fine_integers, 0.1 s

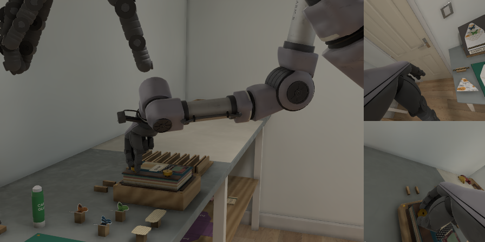R 422 -418 97, 1 0 -100, 23 -97 0, 16, tips 15 30 125, 22 62 125, 5 62 124, -12 43 56, -28 40 51. L 527 210 394, 0 0 -100, -100 -1 0, 96, tips 15 12 123, 26 -105 124, 5 -106 125, -16 -106 122, -40 -102 103. Base. Camera 515 620 407, -20 -96 -18, -98 20 1
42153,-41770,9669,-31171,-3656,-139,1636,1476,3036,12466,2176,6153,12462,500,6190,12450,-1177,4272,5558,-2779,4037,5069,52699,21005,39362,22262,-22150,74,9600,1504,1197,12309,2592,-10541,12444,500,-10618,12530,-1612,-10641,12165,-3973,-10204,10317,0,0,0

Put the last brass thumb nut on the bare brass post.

42040,-41825,9571,-31226,3967,7,155,1522,4552,12041,2177,5687,12328,500,5171,12003,-1155,4203,5619,-2738,3963,5136,52666,20982,39344,22248,-22141,75,9600,1500,1194,12310,2592,-10540,12445,500,-10616,12531,-1612,-10641,12165,-3972,-10203,10318,-9,-13,0
